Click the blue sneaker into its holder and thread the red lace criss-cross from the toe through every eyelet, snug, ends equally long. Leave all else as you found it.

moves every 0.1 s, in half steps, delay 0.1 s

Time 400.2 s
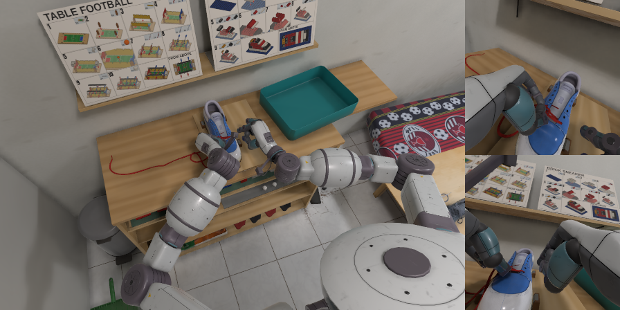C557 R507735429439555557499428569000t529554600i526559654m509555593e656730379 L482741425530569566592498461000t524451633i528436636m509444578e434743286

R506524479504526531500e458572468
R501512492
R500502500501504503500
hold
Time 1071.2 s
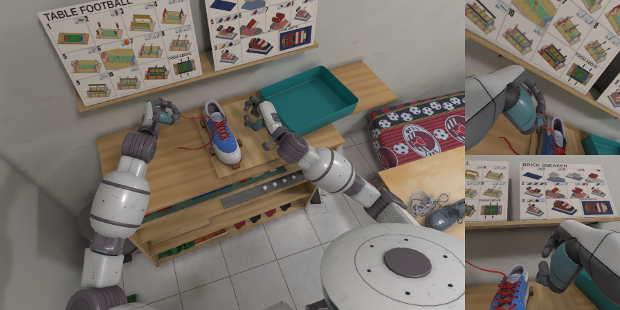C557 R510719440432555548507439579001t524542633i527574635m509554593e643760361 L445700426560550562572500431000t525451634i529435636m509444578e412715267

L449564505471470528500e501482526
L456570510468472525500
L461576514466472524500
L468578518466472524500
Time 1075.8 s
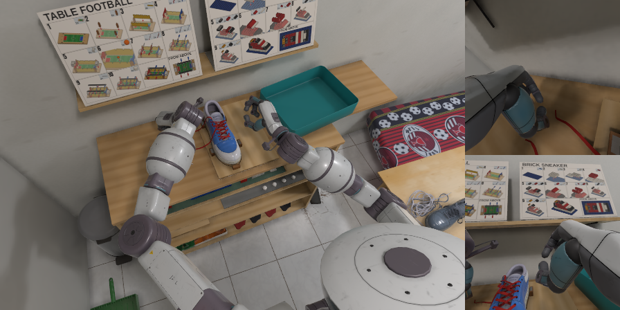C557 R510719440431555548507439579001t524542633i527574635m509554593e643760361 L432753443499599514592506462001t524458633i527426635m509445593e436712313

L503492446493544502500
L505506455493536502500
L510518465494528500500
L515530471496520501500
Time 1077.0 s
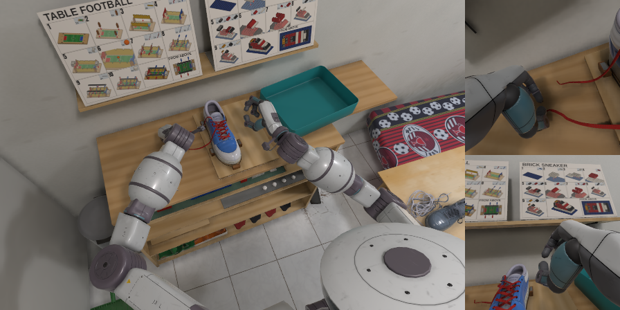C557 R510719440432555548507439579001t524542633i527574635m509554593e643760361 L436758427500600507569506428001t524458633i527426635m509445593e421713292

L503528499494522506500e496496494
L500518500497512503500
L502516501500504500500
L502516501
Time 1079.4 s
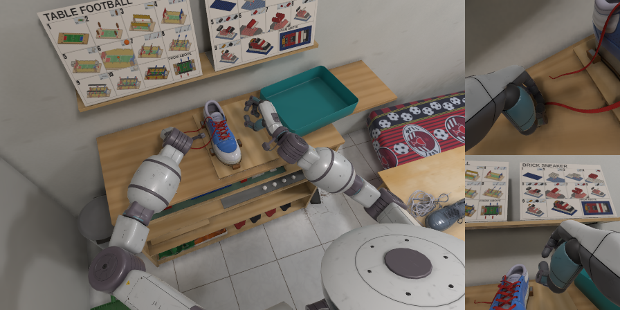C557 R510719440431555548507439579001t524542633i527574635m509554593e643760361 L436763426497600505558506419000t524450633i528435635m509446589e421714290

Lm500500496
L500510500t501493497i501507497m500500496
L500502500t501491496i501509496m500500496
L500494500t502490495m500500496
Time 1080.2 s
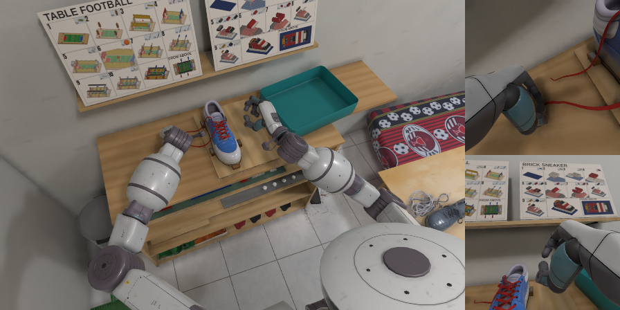C557 R510719440432555548507439579001t524542633i527574635m509554593e643760361 L436760426497600505558505419000t524450634i528435636m509445580e420713291

hold
hold
hold
hold
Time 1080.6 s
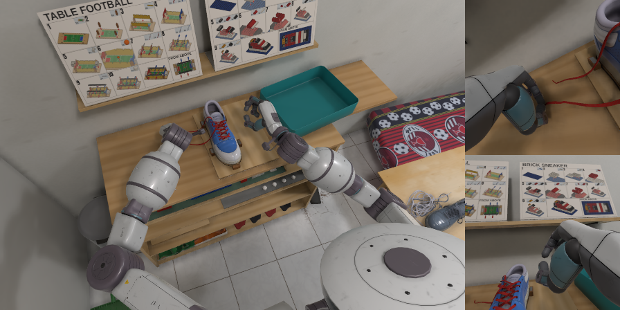C557 R510719440432555548507439579001t524542633i527574635m509554593e643760361 L436757426497600504558505419000t524451634i529435636m509444579e420712291

L486474485502508511500
L472450471503514522500e471468462
L467434463505516527500
L472434465505518527500
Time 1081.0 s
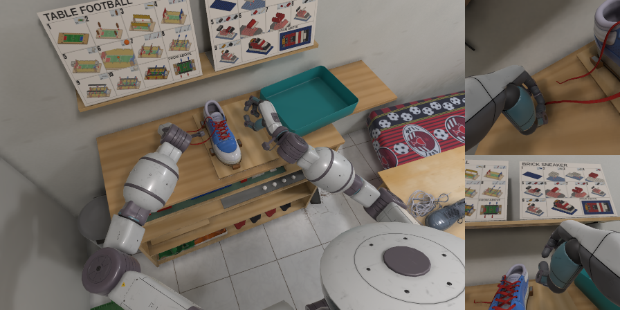C557 R510719440431555548507439579001t524542633i527574635m509554593e643760361 L433752424489599506553511416000t524451634i529435636m509444579e417709287

L486430469506522532500
L496424475505524538500e478464467
L512418479506526543500e482462474
L521410482508528543500e485464478
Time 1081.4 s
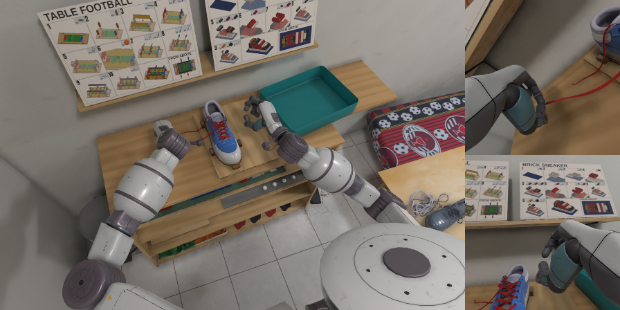C557 R510719440431555548507439579001t524542633i527574635m509554593e643760361 L429737417468594514536526410000t524450634i529435636m509444579e412702279

L525410483507528545500e487466478
L524410485507528545500e488468479
L528414487507528545500e488468479
L535418491507528545500
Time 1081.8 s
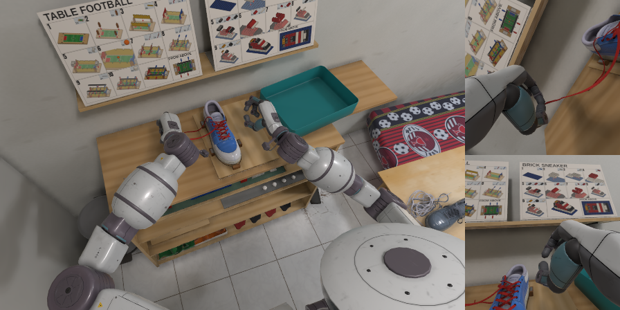C557 R510719440431555548507439579001t524542633i527574635m509554593e643760361 L432717414443577528506538408000t525450634i529435636m509444579e409695274

L542424496507528545500
L551430501507530545500
L559434506507530545500e499478502
L567438509507528545500e501476509
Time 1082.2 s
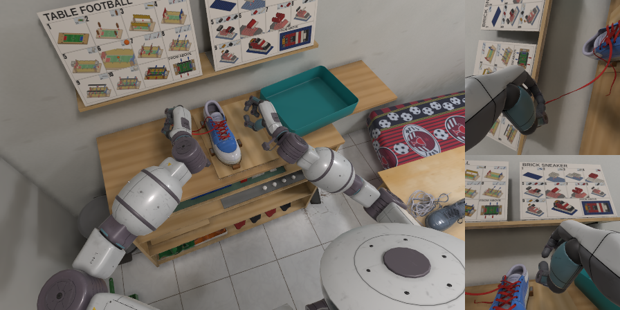C557 R510719440431555548507439579001t524542633i527574635m509554593e643760362 L441700414429554545474540412000t525450634i529435636m509444579e407690271

L570440512509528546500e503480514
L571444515507530545500e503480514
L570446517507530545500e503478514
L570448519507530545500e503478514
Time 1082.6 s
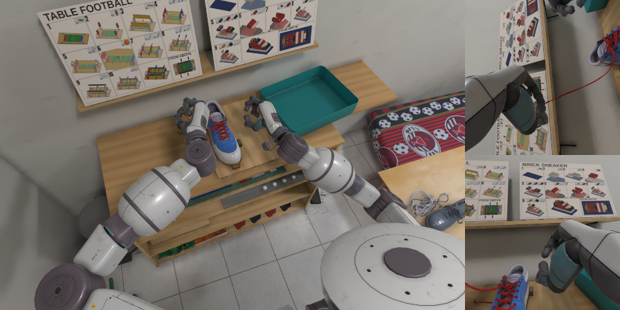C557 R510719440432555548507439579001t524542633i527574635m509554593e643760361 L455686417427526563445531423000t525450634i529435636m509444579e408685274

L571458521508528543500e506480519
L573466526507526539500e511480529
L577474534507524539500e512482536
L576480538505524538500e516482540
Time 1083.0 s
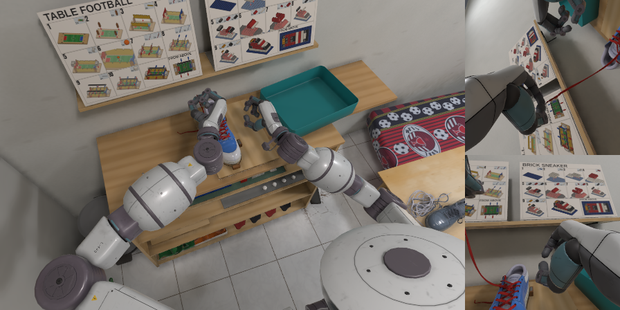C557 R510719440432555548507439579001t524542633i527574635m509554593e643760361 L471675422437500577423514437000t525450634i529435636m509444579e409681278

L576482538506524536500e514480537
L568480531505524534500
L545478518503516520500
L521476506502506507500
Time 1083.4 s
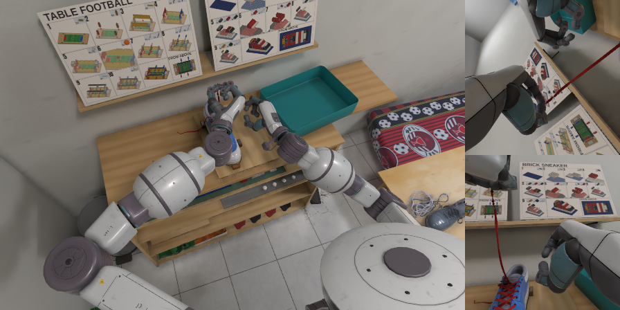C557 R510719440432555548507439579001t524542633i527574635m509554593e643760361 L487670430453481586413494451000t525450634i529435636m509444579e412676286

L507474498
L503476497
L501484498
hold
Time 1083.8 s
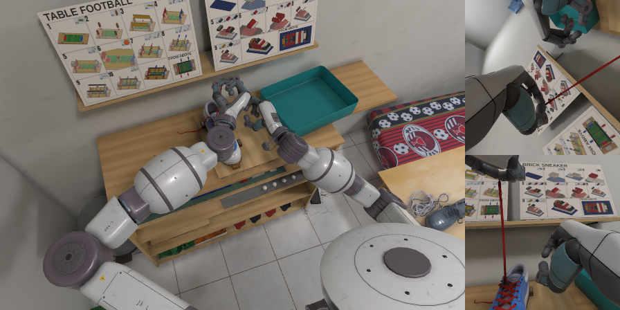C557 R510719440432555548507439579001t524542633i527574635m509554593e643760361 L490665430456479587412492453000t525450634i528435636m509444579e413673288

hold
hold
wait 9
L501496498
L503490499
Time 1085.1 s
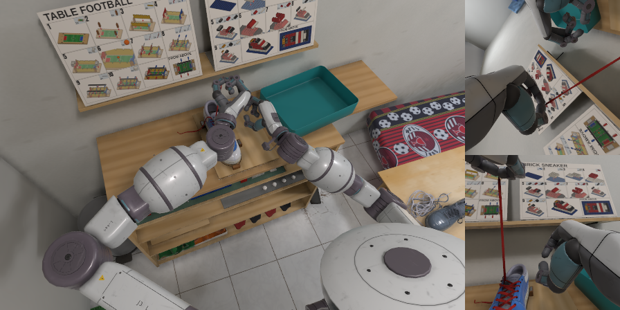C557 R510719440432555548507439579001t524542633i527574635m509554593e643760361 L490664430456479587412492453000t525450634i529435636m509444579e413672288

L503486499
L503486499
hold
hold
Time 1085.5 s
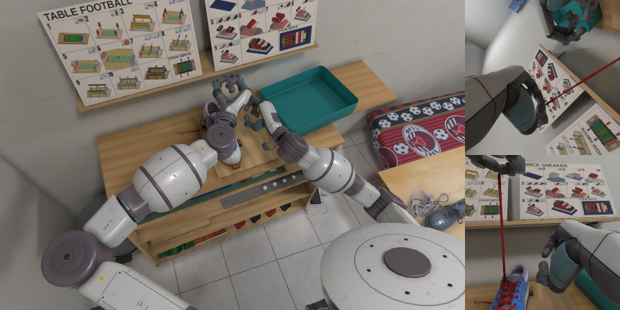C557 R510719440432555548507439579001t524542633i527574635m509554593e643760361 L491662430456479587412492453000t525450634i529435636m509444579e413671288

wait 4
L501496498
L501494498
L503492499
L503492499
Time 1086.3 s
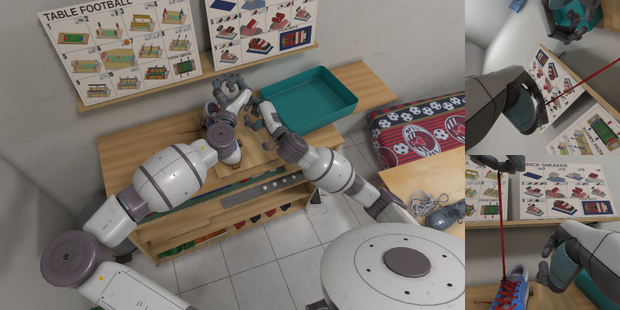C557 R510719440432555548507439579001t524542633i527574635m509554593e643760361 L491661430456479587412492453000t525450634i529435636m509444579e413670288

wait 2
L501496498
hold
R503498499497498501500t500499500i500501500 L501498498
R513490494485484507500t500497500i499503500 L498504493499500497500
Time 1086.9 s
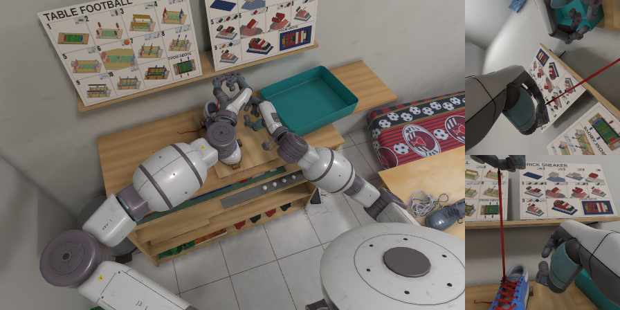C557 R510719440432555548507439579001t524542633i527574635m509554593e643760361 L491660429456479587412492453000t525450634i529435636m509444579e413670288

R525480490471466515500 L497510484496500494500e493492485
R532472488464458519500 L496514482494500494500e495490485
R533472486462456518500i500501500 L496514482494500494500e495496485
R528478487464458517500t500499500e595400530 L493518485494500494500e493502485
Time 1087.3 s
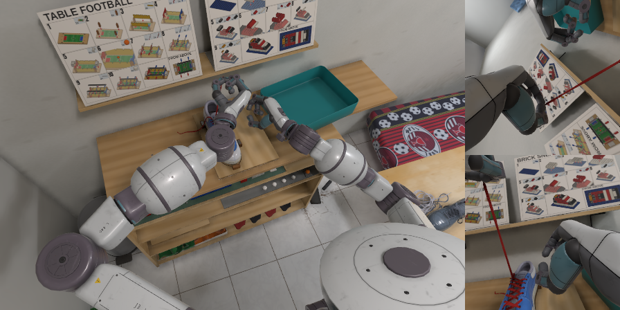C557 R513716437420555525496453588005t524540633i526577635m509554593e654752365 L490662427455482588412494454000t525450634i529435636m509444579e412669286

R525478490467460516500e588394527 L493512485494500494500e495500485
R524482492469464514500e570404523 L495514485
R524482494471468515500e552424516 L496510488495500496500
R521484495472470513500e527458508 L497510490495500496500
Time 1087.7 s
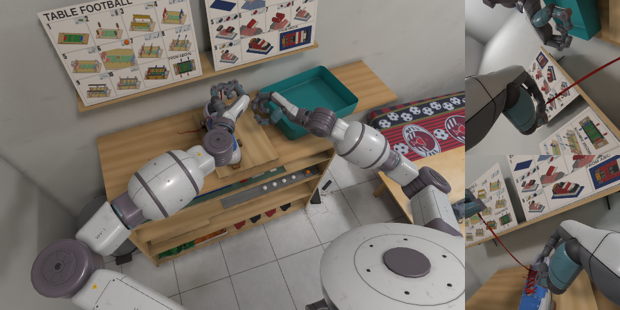C557 R518712433412547489474473593006t524539633i526577635m509554593e671733371 L489665424455488588411495454000t525450634i529435636m509444579e411669282

R517484495472470513500e498504499 L498510489496500494500
R510482495470468513500e464548493 L495512485496500494500
R503484491469466516500e443566492 L493514485496500494500
R490478488470472530500 L493514485496500494500
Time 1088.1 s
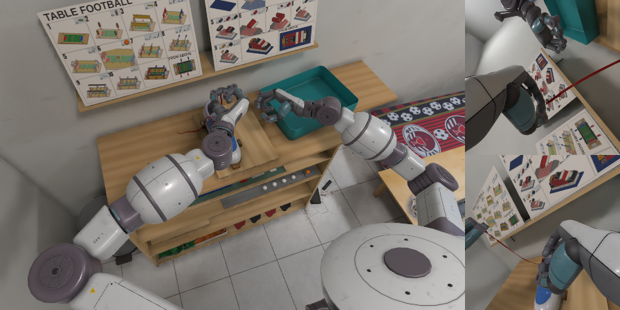C557 R521708431414533462457489590006t524539633i526577635m509554593e672732371 L489667421454492589411497454000t525450634i529435636m509444579e410670280

R476476489472482541500 L495516483494500494500
R457476489473496552500 L495514483494500494500
R441474487475506559500 L493512483494500494500
R433478486475510559500 L495510490
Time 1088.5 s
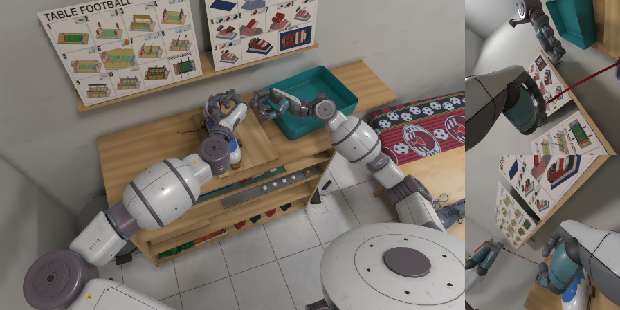C557 R517701428415501447447493584006t524539633i526577635m509554593e657749367 L488671418454498589411499454000t525450634i529435636m509444579e409670277

R430478488476510555500e362604434
R432480488477506551500e363582438
R435480485478502549500e358568434
R437480481477498547500e353558430
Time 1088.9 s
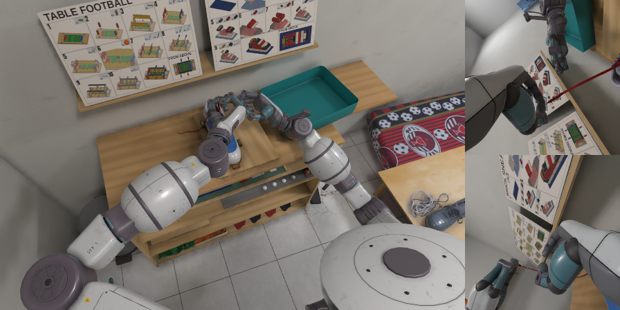C557 R503695425420460455456488589006t524539633i526577635m509554593e631769354 L487672416454500589411500454000t525450634i529435636m509444579e408670275

R434480476477496547500e347546424
R444484478479496539500e373530433
R469490487487498523500e427514461
Re478504486
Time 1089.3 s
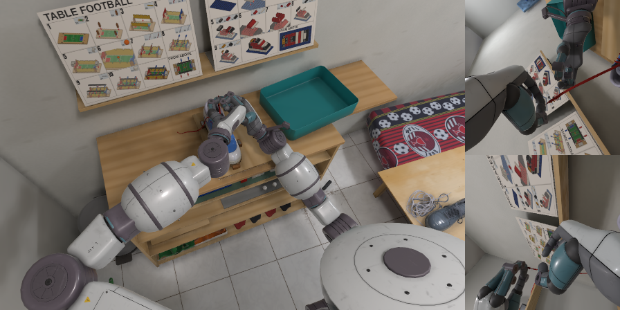C557 R491689422439431461457487590006t524539633i526577635m509554593e602778341 L487672416454500589411500454000t525450634i529435636m509444579e408670275

hold
hold
hold
hold
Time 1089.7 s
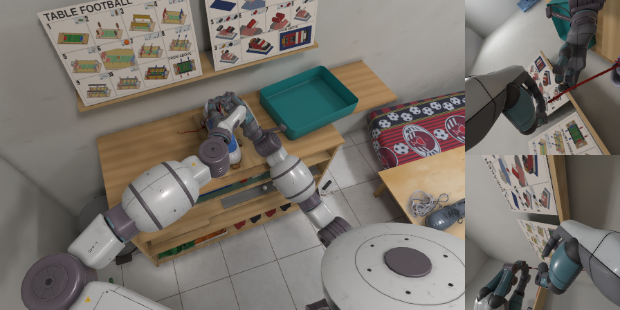C557 R491689421441428463458488590006t524539633i526577635m509554593e599779339 L487672416454500589411500454000t525450634i529435636m509444579e408670275

R497498497 L498500499
R495498496 L498500499
hold
hold
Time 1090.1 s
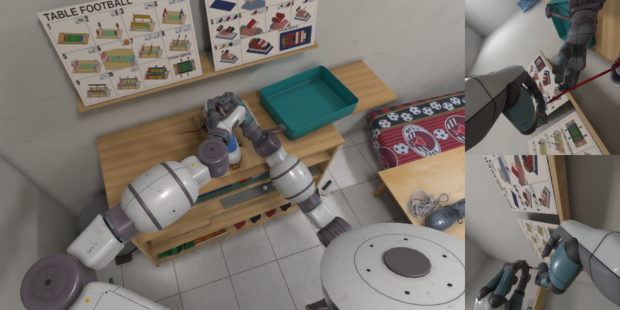C557 R490689421441428463458488590006t524539633i526577635m509554593e599779339 L487672416454500589411500454000t525450634i529435636m509444579e408670275

hold
hold
hold
hold
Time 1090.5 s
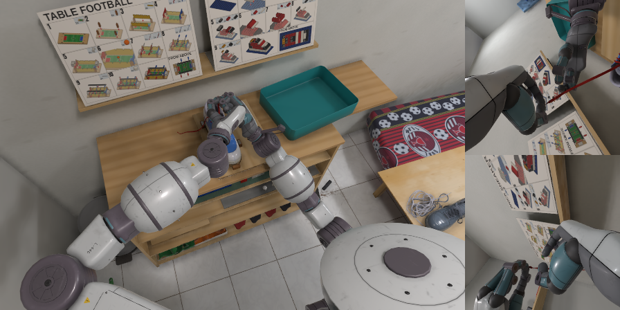C557 R490689421441428463458488590006t524539633i526577635m509554593e599779339 L487672416454500589411500454000t525450634i529435636m509444579e408670275

hold
hold
R488492492
R476482485
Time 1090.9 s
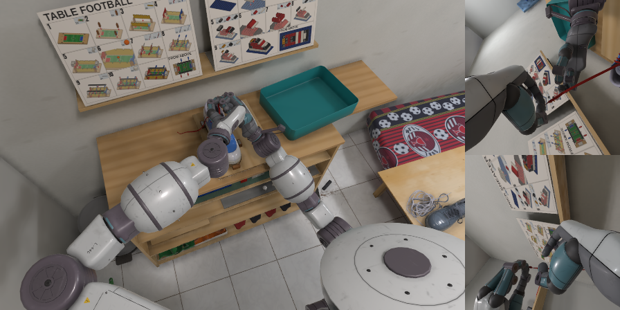C557 R490689421441428463458488590006t524539633i526577635m509554593e599779339 L487672416454500589411500454000t525450634i529435636m509444579e408670275

R469478480
R470480483
R481486487
R493492491
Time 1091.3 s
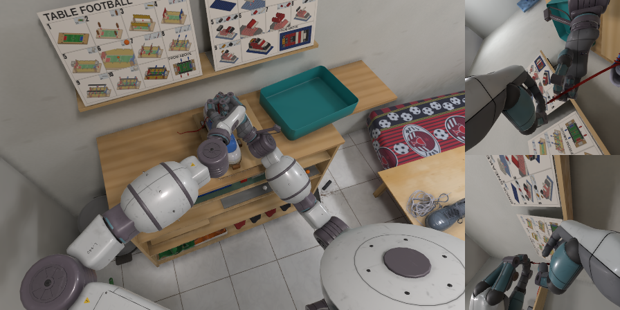C557 R484685417441428462458488590006t524539633i526577635m509554593e595778339 L487672416454500589411500454000t525450634i529435636m509444579e408670275

hold
hold
Rt500502500i500498500
Rt500505500i500495500
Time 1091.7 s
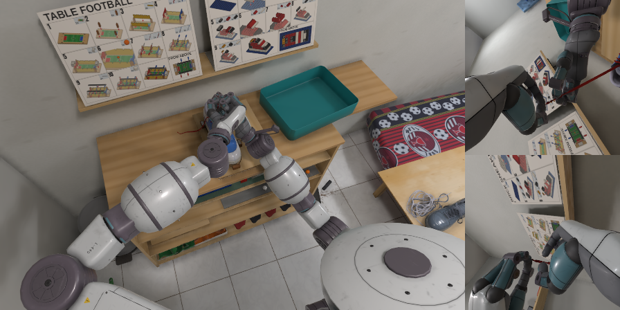C557 R483684416441428463458488590006t524539633i526577635m509554593e595778339 L487672416454500589411500454000t525450634i529435636m509444579e408670275

Rt500505500
Rt500504500i501495500
Rt500503500i501495500
Rt500503500i501495500
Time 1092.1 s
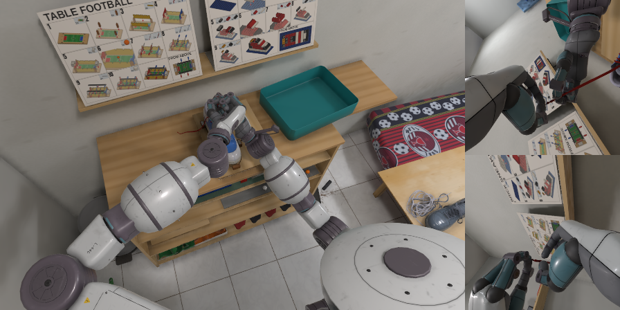C557 R483684416441428463458488590000t524544633i527572635m509554593e595778339 L487672416454500589411500454000t525450634i529435636m509444579e408670275

Rt500503500i500495500
Rt500504500i500495500
Rt500504500i501495499
Rt500504500i501495499
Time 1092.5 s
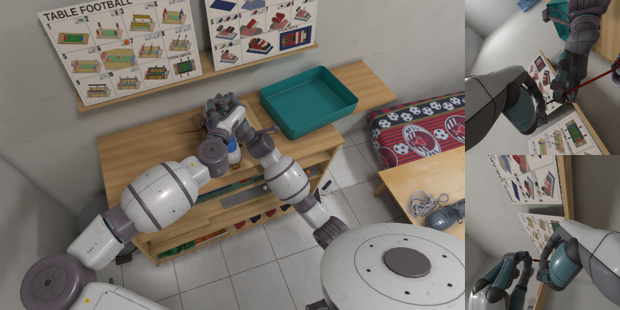C557 R483684416441428463458488590000t524547633i528566636m509554593e595778339 L487672416454500589411500454000t525450634i529435636m509444579e408670275

Rt500505500
Rt500501499i500499499
Rt501504497i501496497m500500498
Rt501506496i501493496m500499496
Rt501507496i501493496
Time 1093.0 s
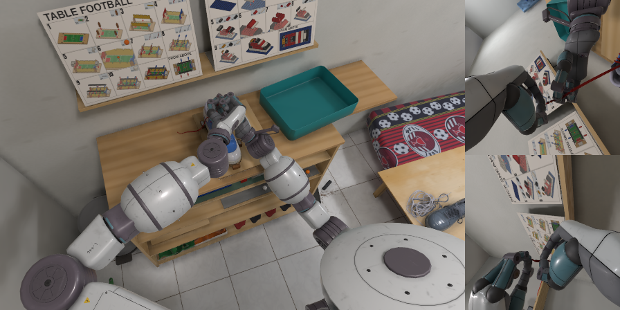C557 R483684416441428463458488590000t524548634i528565636m509554593e595778339 L487672416454500589411500454000t525450634i529435636m509444579e408670275

R502500501m500500496
R504500501m500500496
Rm500500496
Rm500500496
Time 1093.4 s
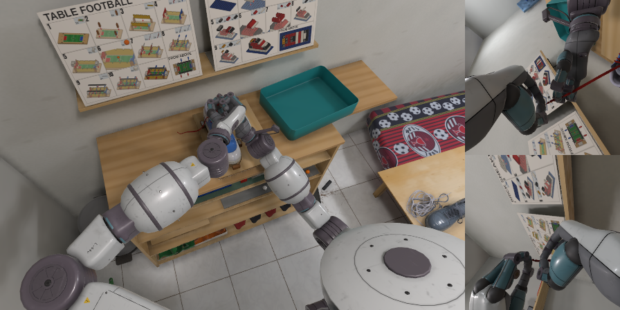C557 R483684416441428463458488590000t524548634i528565636m509554587e595778339 L487672416454500589411500454000t525450634i529435636m509444579e408670275

Rm500500496
Rm500500496
Rm500500496
Rt501508496i502493496m500501497
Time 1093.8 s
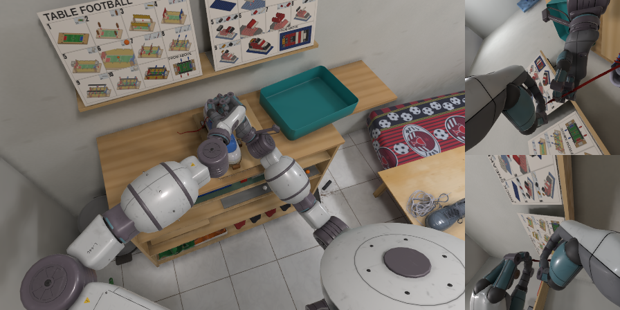C557 R484684416441428463458488590000t524548634i528565636m509554582e595778339 L487672416454500589411500454000t525450634i529435636m509444579e408670275

Rt501511495i502490494
Rt501511494m500502499
Rt501511494
hold
hold
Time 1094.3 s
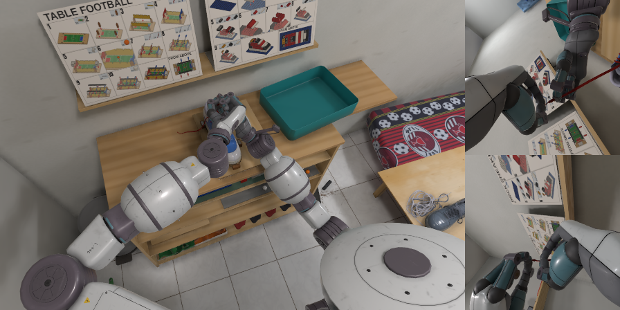C557 R484684416441428463458488590000t524549634i528565636m509556579e595778339 L487672416454500589411500454000t525450634i529435636m509444579e408670275

hold
Li501508495
Lt500496497i500502497m500501505
Lt500503499i499495499m500500507
Lt500507500i499491500m500502511
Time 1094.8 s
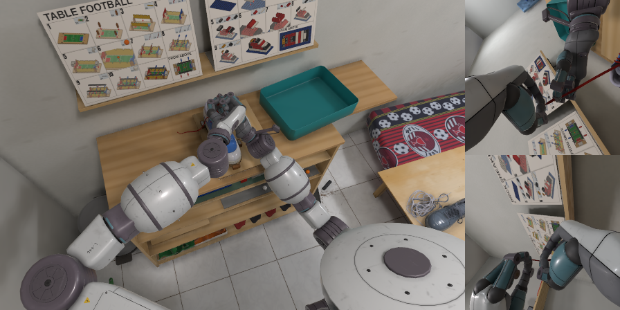C557 R484684416441428463458488590000t524549634i528565636m509556579e595778339 L487672416454500589411500454000t524450634i528435636m509444580e408670275

Lt500508500i499491500m499501510
Lt500505500i499495500
hold
hold
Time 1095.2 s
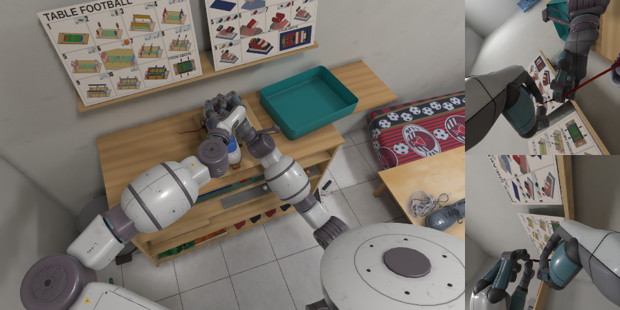C557 R484684416441428463458488590000t524549634i528565636m509556579e595778339 L487672416454500589411500454001t524457633i527426635m508446592e408670275

hold
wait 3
L502498494
L508496484
L509488469
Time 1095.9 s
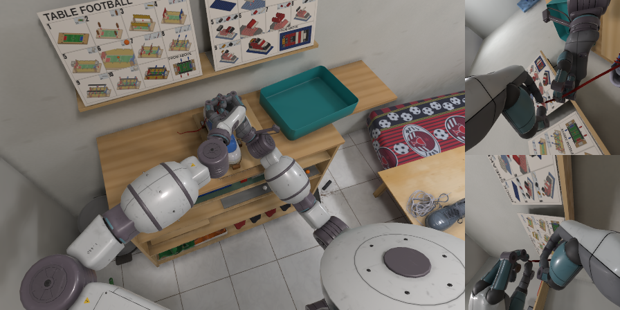C557 R484684416441428463458488590000t524549634i528565636m509556579e595778339 L487672415454500589411500454001t524458633i527426635m508446593e408670275

L499480461
L492478463
L494486481
L498496495
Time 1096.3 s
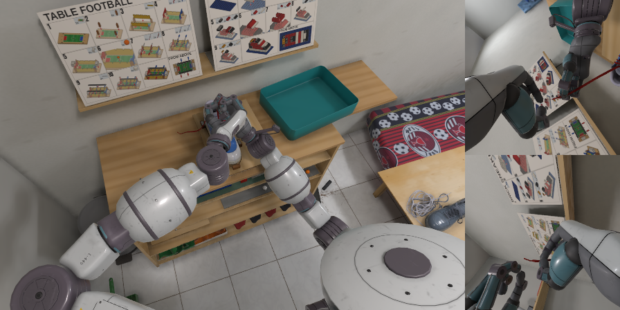C557 R484684416441429462458488590000t524549634i528565636m509556579e595778339 L487668408454500589411500454001t524458633i527426635m508446593e407669270

hold
hold
hold
hold
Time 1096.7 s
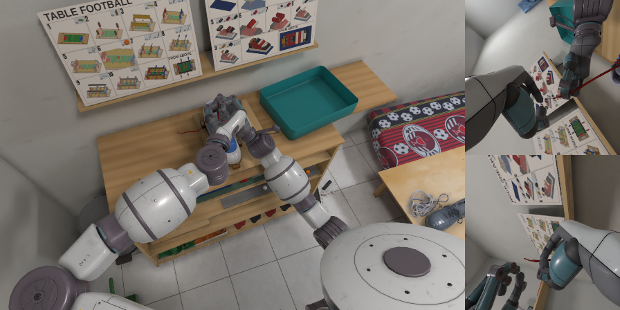C557 R484684416441428463458488590000t524549634i528565636m509556579e595778339 L487668408454500589411500454001t524458633i527426635m508446593e406668269

L502500501
L504500501
hold
hold
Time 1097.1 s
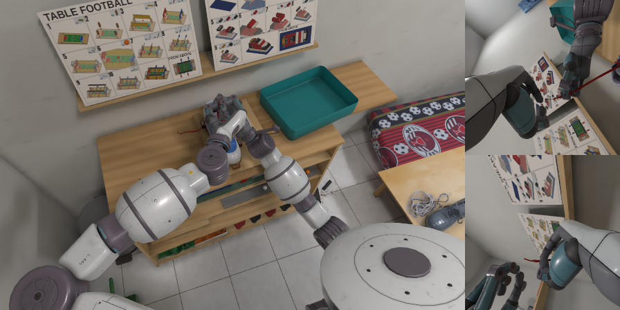C557 R484684416441428463458488590000t524549634i528565636m509556579e595778339 L487668408454500589411500454001t524458633i527426635m508446593e407668269

hold
R523506506511482487500e551480548 L480508491502496477500e492520480
R549512511522464474500e602454594 L460518481501494456500
R565514521529456468500 L451524478503492446500
R562516518529456466500 L452524481503492446500
